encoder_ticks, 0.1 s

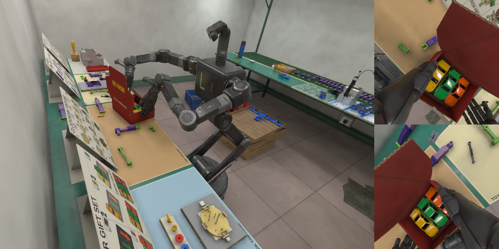R joints 82 78 -79 96 110 -66 87, 474 -340 128, 2 89 -46, 40 -42 -81, 29, tips 55 104 74, 26 143 98, 4 153 102, -18 145 97, -40 123 85. L joints 66 -6 -67 96 41 -91 172, 431 -223 127, 21 -86 -46, -29 -50 82, 33, tips 56 -103 74, 26 -147 93, 4 -155 100, -18 -145 97, -40 -123 85. Torso joints 245. Base. Camera 847 877 720, -50 -68 -54, -84 52 12
2981,2936,1147,3136,3301,1292,3044,29,55,104,74,26,143,98,4,153,102,-18,145,97,-40,123,85,2798,1982,1288,3139,2516,1015,4007,33,56,-103,74,26,-147,93,4,-155,100,-18,-145,97,-40,-123,85,245,0,0,2048

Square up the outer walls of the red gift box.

2977,2930,1143,3139,3298,1311,3075,30,55,104,75,27,144,94,4,153,102,-17,145,97,-40,123,84,2814,2001,1281,3117,2543,1061,3982,28,56,-104,74,27,-140,101,5,-153,103,-18,-145,97,-39,-123,85,247,0,0,2048
